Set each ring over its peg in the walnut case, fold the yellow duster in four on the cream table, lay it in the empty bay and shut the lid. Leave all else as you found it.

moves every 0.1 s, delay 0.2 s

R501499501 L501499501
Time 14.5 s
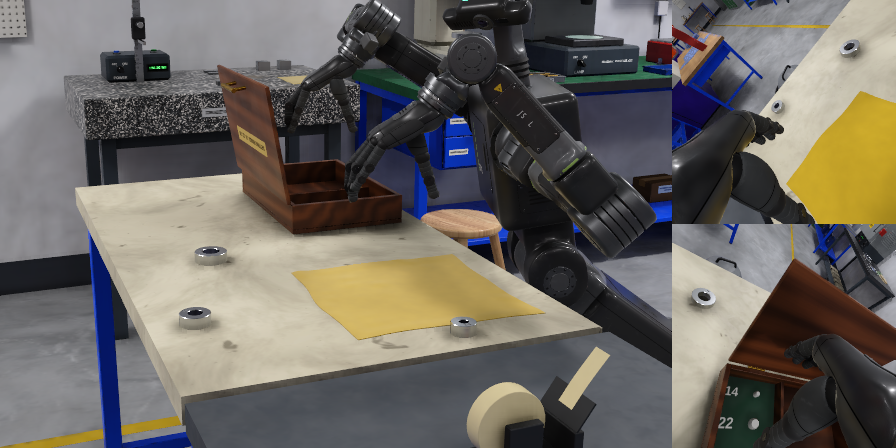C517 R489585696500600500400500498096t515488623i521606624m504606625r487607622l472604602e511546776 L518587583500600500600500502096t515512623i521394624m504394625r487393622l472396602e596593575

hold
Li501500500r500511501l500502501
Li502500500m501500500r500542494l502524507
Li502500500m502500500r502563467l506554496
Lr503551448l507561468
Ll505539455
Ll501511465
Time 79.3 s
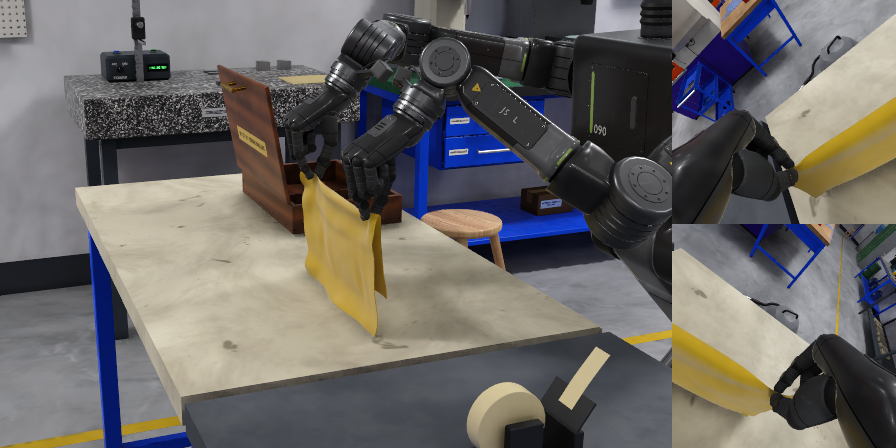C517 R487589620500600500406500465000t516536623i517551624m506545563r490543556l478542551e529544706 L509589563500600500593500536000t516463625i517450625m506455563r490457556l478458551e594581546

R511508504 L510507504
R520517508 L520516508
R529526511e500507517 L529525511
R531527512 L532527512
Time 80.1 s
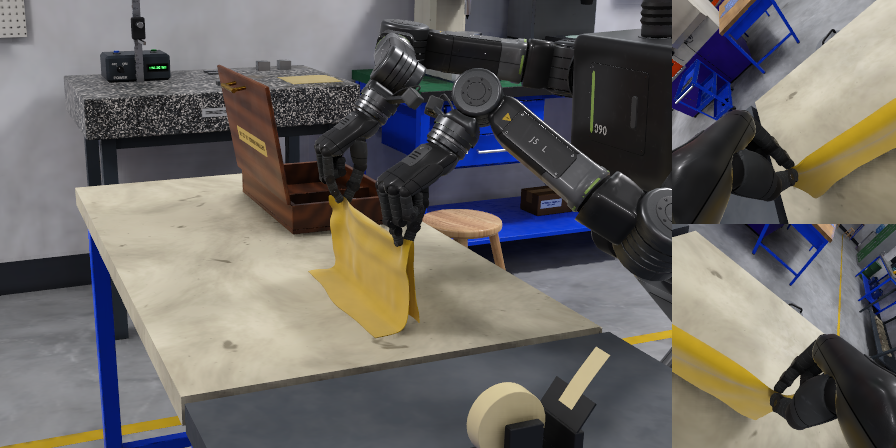C517 R501602625500600500406500465000t516536623i517551624m506545563r490543556l478542551e529548713 L522602568499600500593501536000t516463625i517450625m506455563r490457556l478458551e604591543

R534530512 L533529513
R533529512e500512506 L533529512
R532529513 L532529512
R532529513 L532529512
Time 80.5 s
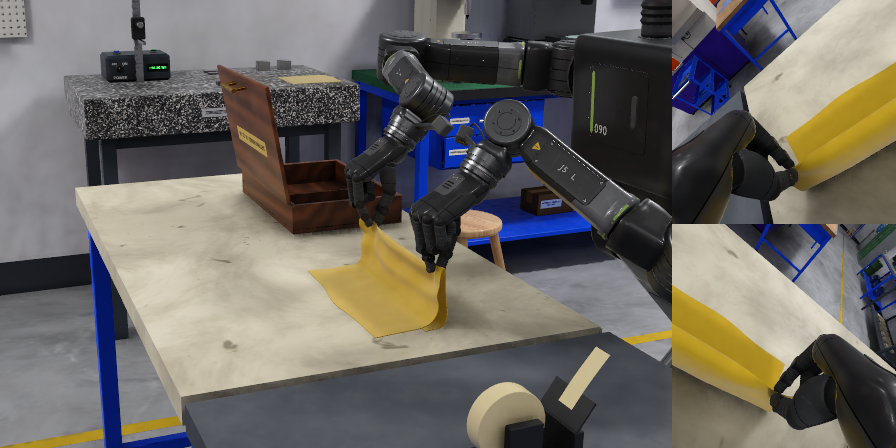C517 R513613630500600500406500465000t516536623i517551624m506545563r490543556l478542551e529554717 L534613573500600500593501536000t516463625i517450625m506455563r490457556l478458551e614599541

R530526511 L529525512e526510496
R527523510 L527522510
R523518509 L523518509
R519515508 L519516507
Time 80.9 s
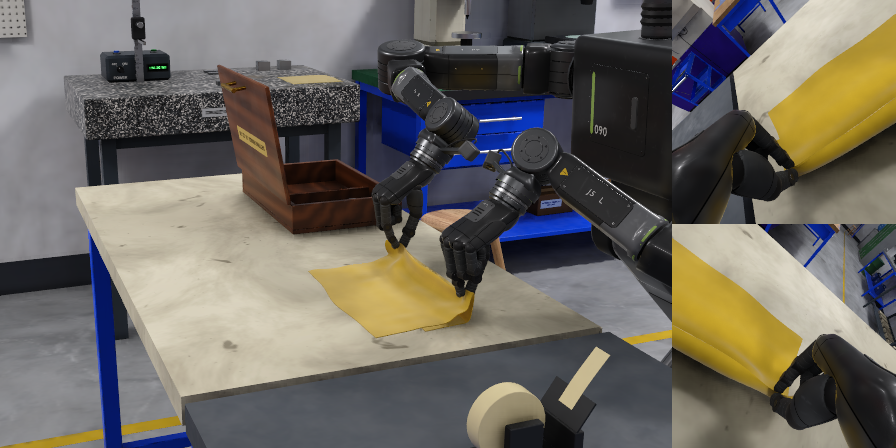C517 R524624634500600500406500465000t516536623i517551624m506545563r490543556l478542551e529559719 L546624577500600500593500536000t516463625i517450625m506455563r490457556l478458551e625605540

R512508505 L512509505
hold
R501500500
hold
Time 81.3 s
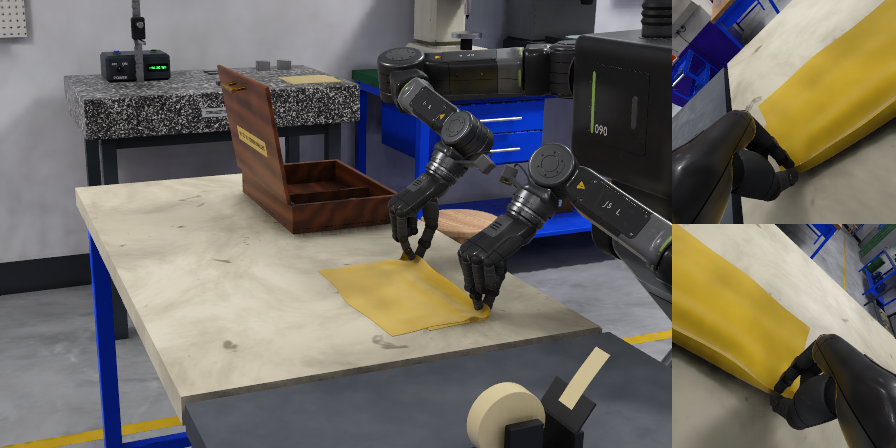C517 R530629637500600500406500465000t516536623i517551624m506545563r490543556l478542551e529563719 L552629579500600500593500536000t516463625i517450625m506455563r490457556l478458551e631608539

hold
hold
R501498501t500505499i500497499r500500501l500500501 L500498500t500491497i501508497m500500501r500500501
R501497501t500489502i499514503m500499505r500499502 L500497500t499508501i499489502m500501505r500502503l500500502
R501495500t500472502i498531503m500499509r500498505l500499504 L500495501t499528501i498469502m500499507r500501505l501503505
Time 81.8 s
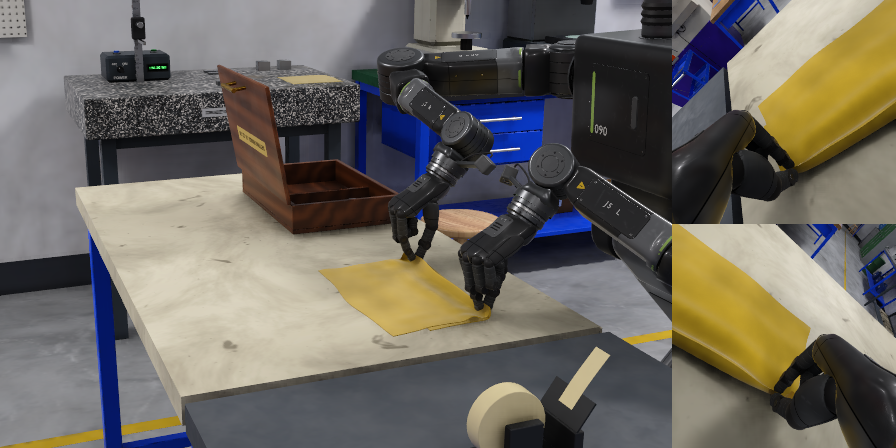C517 R530629636500600500406500465000t516536623i517551624m506545563r490543556l478542551e529563719 L552629579500600500593500536000t516463625i517450625m506455563r490457556l478458551e631608539

R501493499500498500500t500466501i498534502m500500507r500498508l501498505 L500493502500502500500t500535500i499460500m500501509r500502505l500502504
R502485496501495501500i499528499m500500503e499488499 L497485503500505500500t500527499m500502505r500501504l500501503
R503478493502490501500m500500504r500499505e499482498 L493477505500510500500m500501504r500500502l500500502
R504473489503486501500r500500502l500500502e499479497 L488472507500514500500i500496499r500500502
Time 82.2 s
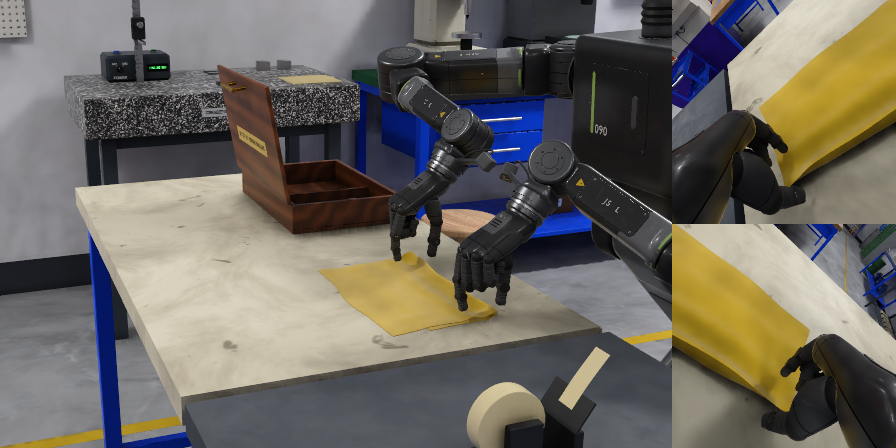C517 R531627636500600500407500463039t516508625i515582627m506544571r490541562l478540556e529563719 L552627579500600500594500534039t515491626i515417627m506456572r490459561l478461556e631607539

R505475487503482501500e500481497 L486474509500518500500r500500502l501500502
R505480485503481502500r500500501l500500502 L485480509500519500500r500500502
R506486485503480503500 L485487510500520501500r500500502l500500502
R506492485503480503500 L484493510500520501500
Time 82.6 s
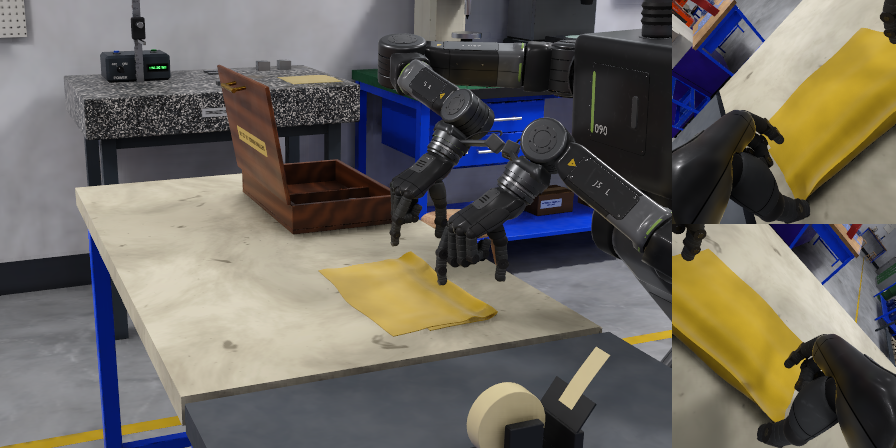C517 R532618632498600504416500446051t516501625i515592626m506544574r490540566l478540558e529556718 L547618582500600500599500516051t515498625i515408626m506456574r490459564l479461558e625603538

R506495485502480503500l501499501 L484496510501520501500l500500501
R506498485502480502500 L484497510500520500500
R507499485502480503500 L485499510500519500500
R507500485502480503500e499494493 L485499510500520500500
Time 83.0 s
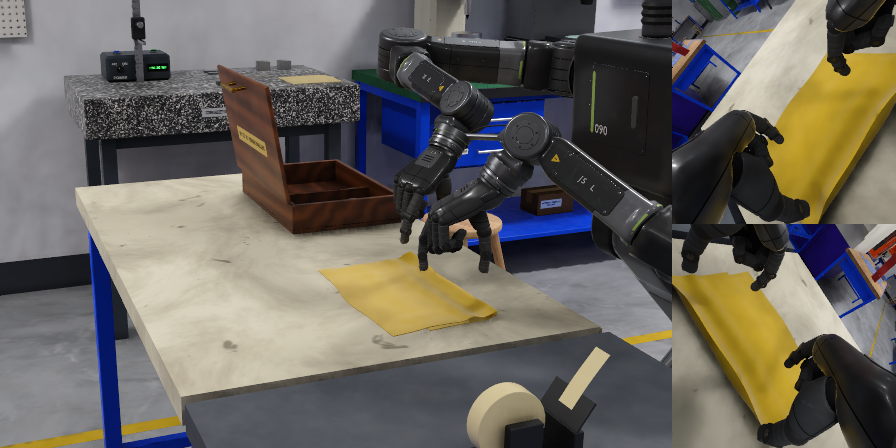C517 R534616626493600506432500426051t515501625i515592626m506544575r490540566l479539559e529553716 L541616585500600500599500490051t515498625i515408626m506456574r490459565l478461559e621600538

R506500486502481503500 L485501510501520500500
R506501486502481503500 L485501509500520501500
R507501486501480504500 L485501510500520501500
R506503486501480504500 L485502510500519501500
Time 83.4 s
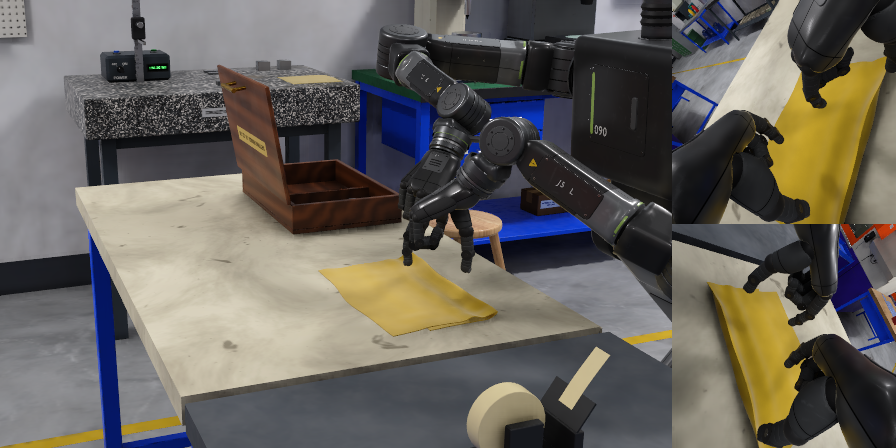C517 R535616620487599507454500411051t515501625i515592626m506544575r490540566l479539560e528551713 L535616589500600500593500464051t515498625i515408626m506456574r490459566l478461559e616599539

R506503486501480504500 L485502510500519500500
R507504486501480504500 L485504510500520500500
R506504486500480504500e500497491 L484504510500520500500
R507504486500480504500 L484505510500520500500
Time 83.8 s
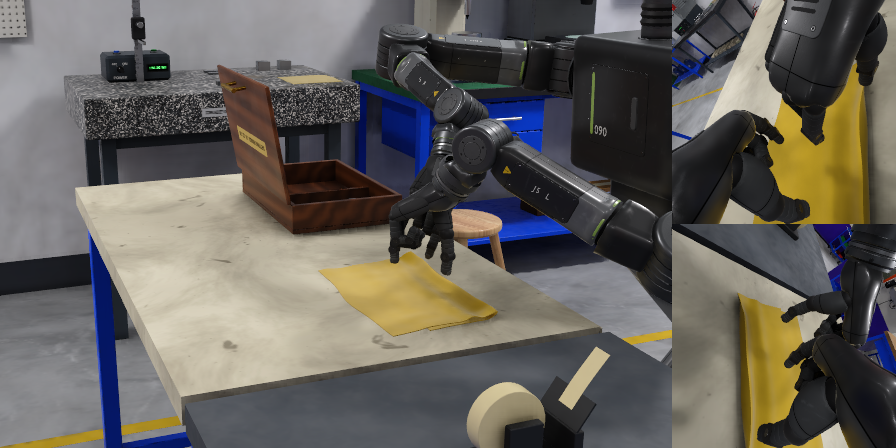C517 R537617614481598505479501402051t515501625i515592626m506544575r490540566l479539560e528551710 L529617592500600500581500441051t515498625i515408626m506456574r490459566l478461559e611598542

R506504486499480504500 L485504510500520500500
R506504487499481504500 L486504510500519500500
R505504487499482503500 L486504509500518501500
R504502492500488502500 L491502506500512501500
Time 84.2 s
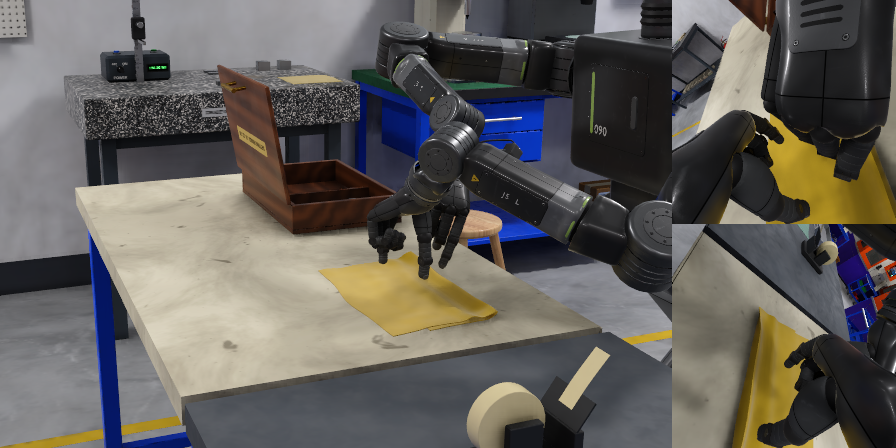C517 R539619609475597499505500400051t515501625i515592626m506544575r490540566l479539560e528550706 L522620596500600500562500422051t515498625i515408626m506456574r490459566l478461559e603596546

hold
hold
hold
L501499501
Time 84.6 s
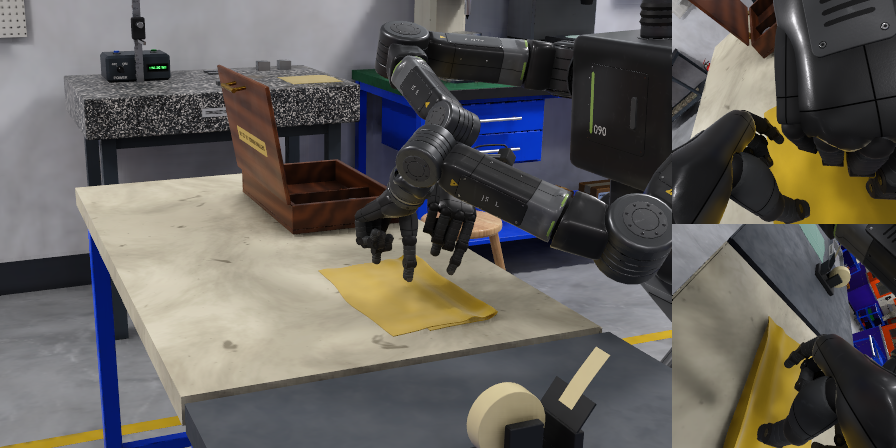C517 R540620606473596495519500402051t515501625i515592626m506544575r490540566l479539560e528549703 L519621598500600500551500414051t515498625i515408626m506456574r490459566l478461559e598595550

hold
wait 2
R502509499500499500500t499502500i500499500 L502508499t500498500i499502500
R503518498t499504500i500496500 L503517497500499500500t500496500i499504500
R503523497500498500500 L503523496500498500500i500504500
